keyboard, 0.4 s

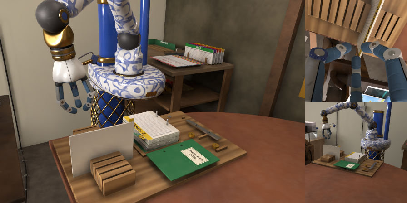R -199 286 610, 15 98 11, 38 5 -93, 20, tips 0 -18 147, 16 9 147, -16 9 146. Base. Camera 524, 2 39 92, 100 -6 0

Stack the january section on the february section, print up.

> a10 f24 s39 k6 q9 j6 x1
